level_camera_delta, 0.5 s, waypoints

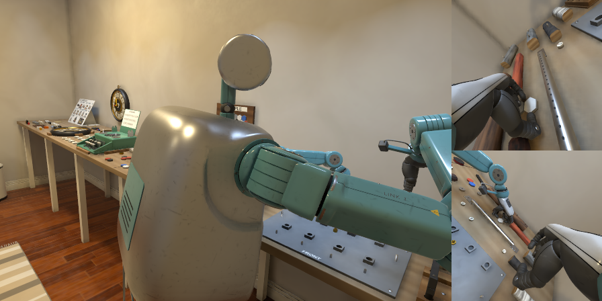R 514 257 691, 2 100 4, 56 -4 83, 23, tips 17 21 106, 16 73 107, 6 44 74. L 530 441 958, 4 100 -1, -94 4 35, 23, tips 17 -21 106, 16 -73 108, 6 -44 74. Base. Camera 446, 1 22 97, 100 -5 0

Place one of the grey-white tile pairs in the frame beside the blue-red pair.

R500500500500500500501t500500500i500500500m500500500 L500507500500499500494t500496500i501506499m500500499 B500500500
